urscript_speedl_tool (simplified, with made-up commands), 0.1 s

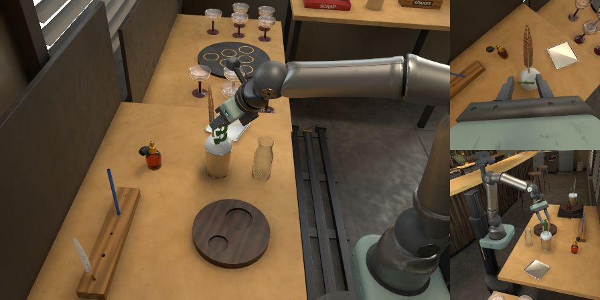R 18 584 758, -43 80 41, 69 0 72, 46. Base. Camera 1653, 3 67 74, 100 -4 0

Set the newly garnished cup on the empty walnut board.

speedl(in_tool([-0.091, -0.001, -0.040, -0.08, 0.19, 0.05]), a=5)
rq_move(111)
set_base([0.000, 0.000, 0.00])
